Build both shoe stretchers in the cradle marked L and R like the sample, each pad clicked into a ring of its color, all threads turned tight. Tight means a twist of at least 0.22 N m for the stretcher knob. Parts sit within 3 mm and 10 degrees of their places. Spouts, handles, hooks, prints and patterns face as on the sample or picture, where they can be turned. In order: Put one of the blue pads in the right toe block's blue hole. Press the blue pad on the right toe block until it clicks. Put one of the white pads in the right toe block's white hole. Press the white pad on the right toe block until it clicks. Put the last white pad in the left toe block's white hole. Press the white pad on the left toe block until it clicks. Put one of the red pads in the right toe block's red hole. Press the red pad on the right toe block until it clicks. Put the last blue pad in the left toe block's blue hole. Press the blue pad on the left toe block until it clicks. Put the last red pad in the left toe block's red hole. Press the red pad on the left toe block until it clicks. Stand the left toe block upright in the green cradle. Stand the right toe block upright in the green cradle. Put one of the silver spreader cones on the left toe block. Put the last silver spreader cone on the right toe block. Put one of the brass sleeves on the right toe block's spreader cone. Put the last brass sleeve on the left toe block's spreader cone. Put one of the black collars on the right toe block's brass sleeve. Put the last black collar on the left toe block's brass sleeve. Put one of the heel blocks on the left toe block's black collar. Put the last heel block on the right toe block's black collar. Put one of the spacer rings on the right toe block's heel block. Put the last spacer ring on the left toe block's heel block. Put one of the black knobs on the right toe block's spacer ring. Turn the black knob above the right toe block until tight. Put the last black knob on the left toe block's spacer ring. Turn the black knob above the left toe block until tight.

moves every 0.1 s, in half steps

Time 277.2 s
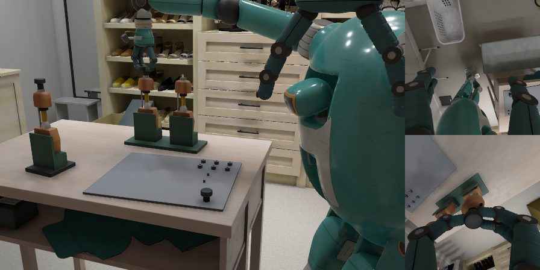C518 R453549588501600502444499583020t500481629i512517630m488518630e526496577 L538519353500600500412500548126t500575645i512426647m488426647e604490334

R502500501499608502500
R499500502499610502500
R499500502500610500500e497494495
R500500500500608500500
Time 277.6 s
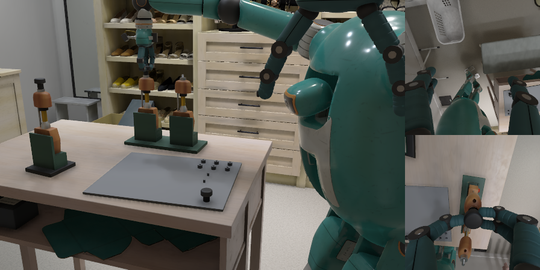C518 R453549588501600502524498597020t500481629i512517630m488518630e527495577 L539519353500600500412500548126t500575645i512426647m488426647e604490334

R501500498500608500500
R500500500498608499500
R500500500500608500500e499492496
R500500500500600500500
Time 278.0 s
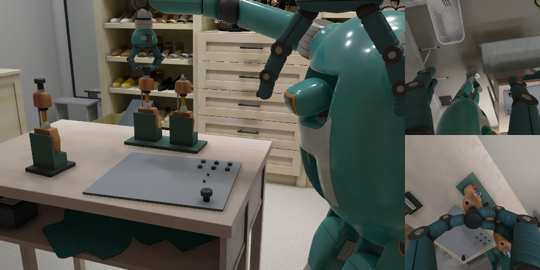C518 R453549588501600501587498549020t500481629i512517630m488518630e527494577 L538519353500600500412500548126t500575645i512426647m488426647e604490334

R500500500500562500500
R500500500500522500500
R500500500500504500500
hold
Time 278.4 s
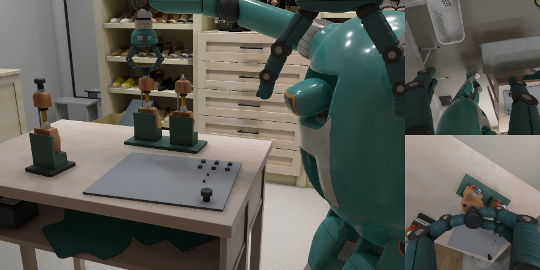C518 R453549588501600502597499523020t500481629i512517630m488518630e527494577 L538519353500600500412500548126t500575645i512426647m488426647e604490334

Rt500508496i500493497m500492497
R500500500500498500500t500503499i500497499m500497499
R500500500500496500500t500499500i500501500m500501500
R500500500500496500500t500498500i500502500m500502500
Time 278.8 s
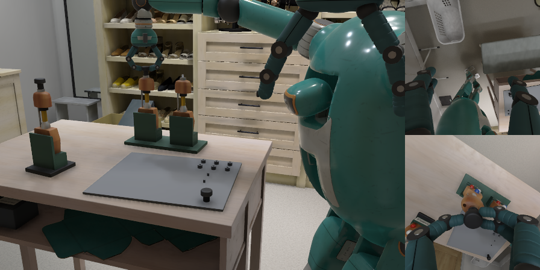C518 R453549588501600501597499524023t500479629i512519630m488519631e526494577 L538519353500600500412500548126t500575645i512426647m488426647e604490334

R500500500500492500500t500497500i500503500m500503500
R500500500500456500500t500496500i500504500m500504500
R500500500500418500500t500496500i500505500m500504500
R500500500500398500500
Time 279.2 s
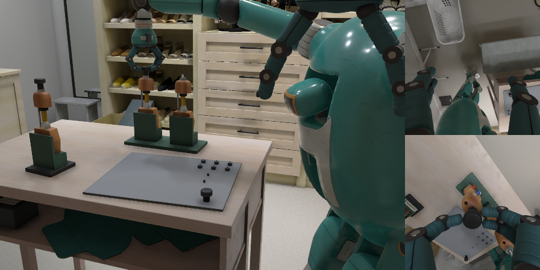C518 R453549588501600501584498554030t500476629i512522630m488523631e526495577 L538519353500600500412500548126t500575645i512426647m488426647e604491334

R500500500500394500500e501498498
R500500500500392500500
R500498500500392500500
R499502502502392501500
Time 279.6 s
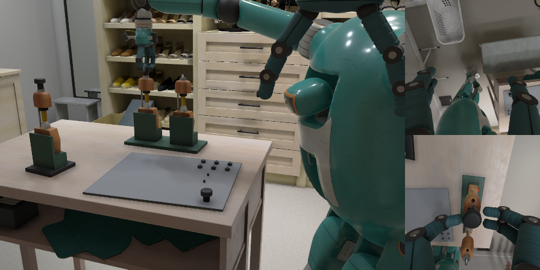C518 R453549588501600501508499600033t500474629i512524630m488524631e526495577 L538519353500600500412500548126t500575645i512426647m488426647e604490334

R500500500500392500500
R500500500500392500500e502500501
R500500500500392500500
R500498500500392500500
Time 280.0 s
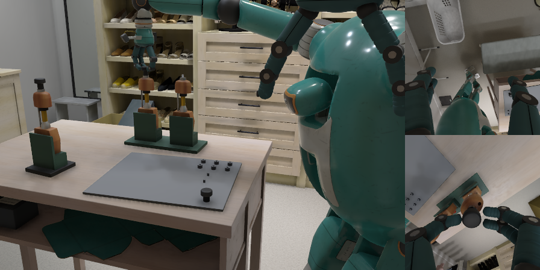C518 R453548588501600501432500573033t500474629i512524630m488524631e526496578 L538519353500600500412500548126t500575645i512426647m488426647e604490334

R500502500500392500500
R500500500500392500500
R500500500500392500500e502498501
R500500500500392500500
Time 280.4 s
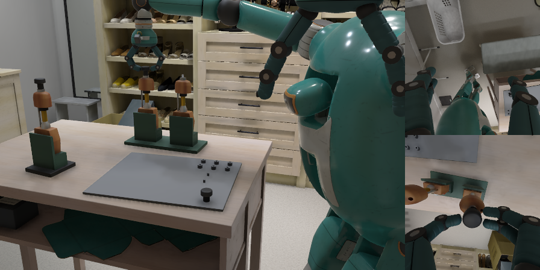C518 R453549588501600501401501510033t500474629i512524630m488524631e526497578 L538519353500600500412500548126t500575645i512426647m488426647e604490334

R500500500502392501500
R500498500502392501500
R500500500500392500500e499500498
R500500500500392500500
